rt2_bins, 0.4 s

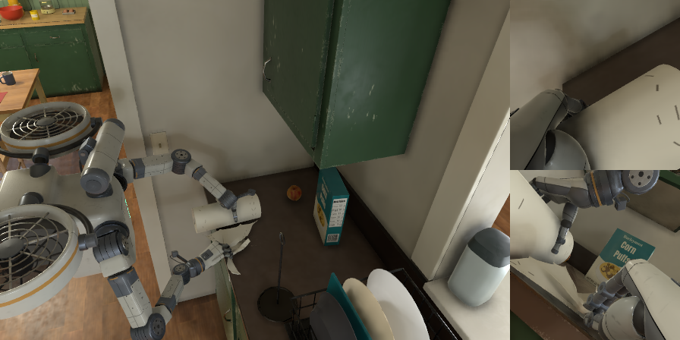R 434 -16 929, 67 33 -67, 62 24 75, 0, tips 13 41 124, 22 53 126, 6 52 128, -13 48 122, -27 49 109. L 511 175 973, 17 12 -98, 4 -99 -11, 93, tips 12 14 122, 20 -96 127, 3 -92 126, -12 -93 122, -28 -100 105. Camera 249 -1013 2107, 23 76 -60, 96 -29 1

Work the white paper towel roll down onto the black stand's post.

0 127 130 128 128 128 128 254 128 128 128 128 128 128 128 128 128 128 128 128 128 128 128 129 131 128 128 128 128 48 128 128 128 128 128 128 128 128 128 128 128 128 128 128 128
